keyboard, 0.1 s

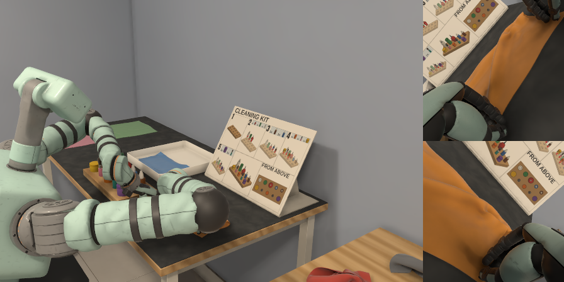R -28 648 1103, -1 100 0, 82 1 57, 3, tips 12 32 104, 17 47 105, 4 47 105. L -197 649 1207, 1 100 0, -82 1 -57, 0, tips 13 -34 104, 18 -45 105, 3 -46 105. Base. Camera 1461, 0 32 95, 100 0 0

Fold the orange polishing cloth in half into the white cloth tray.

L> z4
